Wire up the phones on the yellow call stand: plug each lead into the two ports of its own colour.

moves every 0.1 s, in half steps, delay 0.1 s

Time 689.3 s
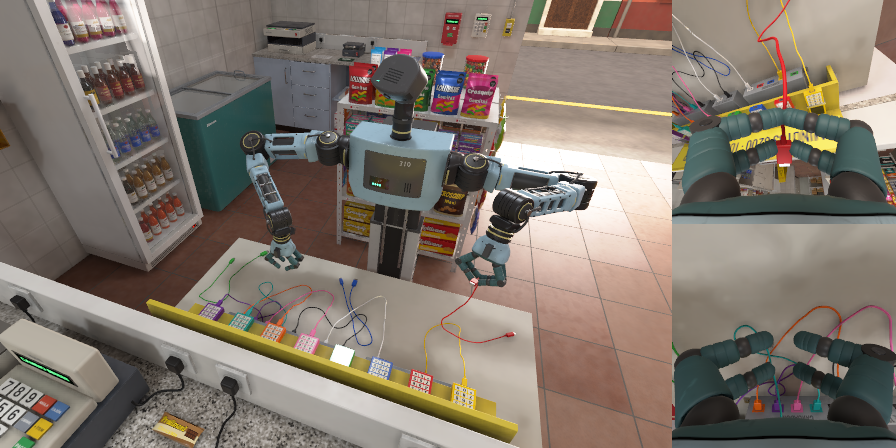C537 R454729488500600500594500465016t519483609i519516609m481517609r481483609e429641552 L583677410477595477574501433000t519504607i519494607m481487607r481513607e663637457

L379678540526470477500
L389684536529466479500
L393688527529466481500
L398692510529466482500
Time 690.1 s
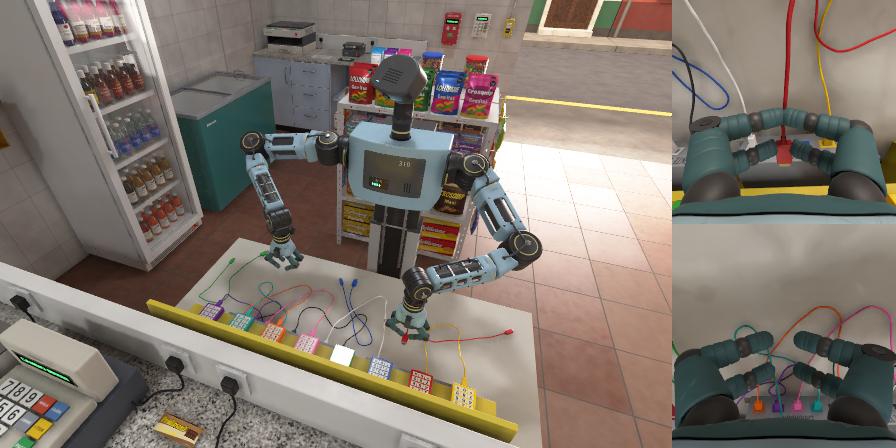C537 R454729488500600500594500465016t519483609i519516609m481517609r481483609e429641552 L551732414501600502590500457000t519504607i519494608m481487607r481513607e626664435

L470590469
L486554478
L494530487
hold
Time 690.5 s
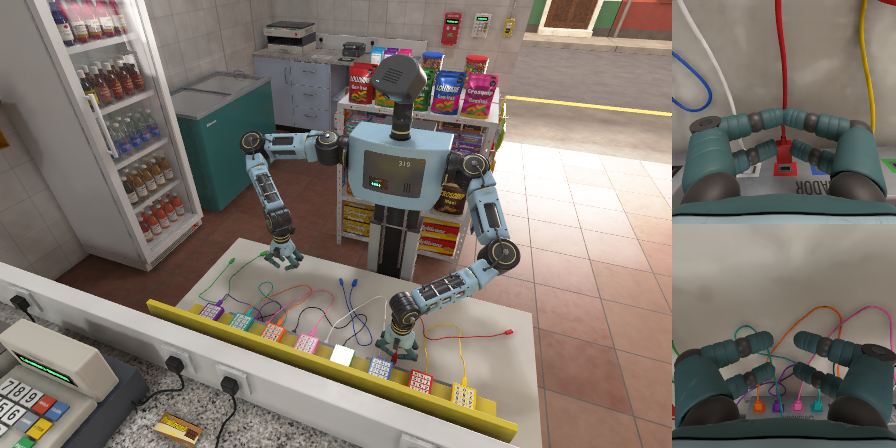C537 R454729488500600500594500465016t519483609i519516609m481517609r481483609e429640552 L546747409501600503591500459000t519504607i519494607m481487607r481513607e613671436

hold
L502502500
hold
hold
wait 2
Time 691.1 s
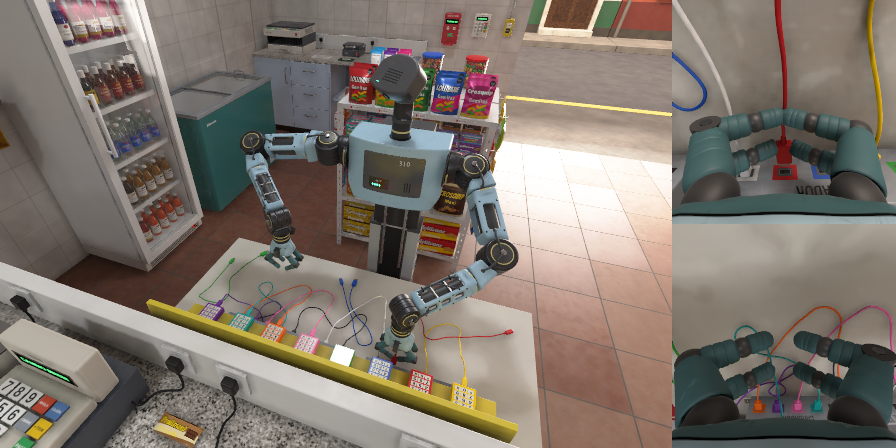C537 R454729488501600500594500465016t519483609i519516609m481517609r481483609e429640552 L546748408501600502591500459000t519504607i519494608m481487607r481513607e613671436

hold
L504498501
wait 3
L499500496
L497502492498498500500e491494496
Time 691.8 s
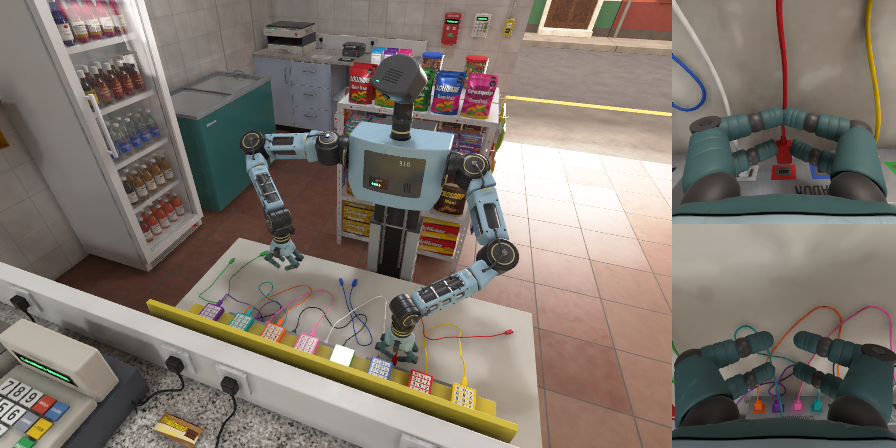C537 R454729488501600500594500465016t519483609i519516609m481517609r481483609e429640552 L546748408501600502591500459000t519504607i519494608m481487607r481513607e613671436

L496502491
L496500491
L498500488
L498498488
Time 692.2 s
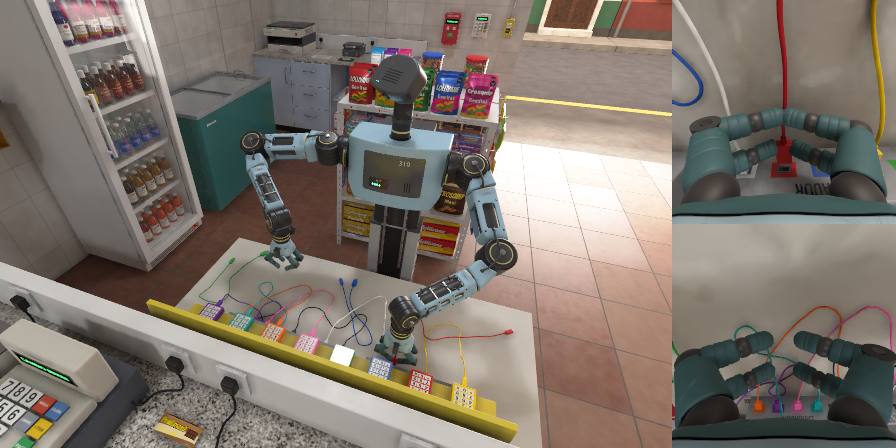C537 R454729488501600500594500465016t519483609i519516609m481517609r481483609e429641552 L545748406501600502592500460000t519504607i519494608m481487607r481513607e612670435

L496498487
L496498487
L495498485
L494498481
